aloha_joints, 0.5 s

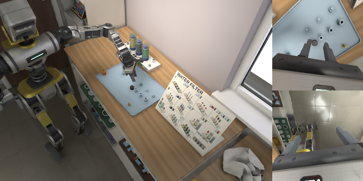R joints -12 112 32 132 -61 89 -129, 288 -283 298, 0 0 -100, 0 -100 0, 110. L joints 49 73 -52 102 -115 85 55, 448 431 130, 21 17 -96, 50 -87 -4, 38. Torso joints 452. Base. Camera 1129 -305 1111, -45 50 -74, 74 67 0
[0.863, 1.271, -0.902, 1.784, -2.007, 1.477, 0.968, 0.35, -0.203, 1.955, 0.564, 2.308, -1.067, 1.557, -2.258, 1.00, 0.452, 0.000, 0.000, 0.000]

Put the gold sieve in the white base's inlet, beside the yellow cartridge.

[0.919, 0.882, -0.988, 1.710, -2.318, 1.629, 1.416, 0.25, -0.203, 1.954, 0.564, 2.308, -1.066, 1.557, -2.258, 1.00, 0.452, 0.000, 0.000, 0.000]
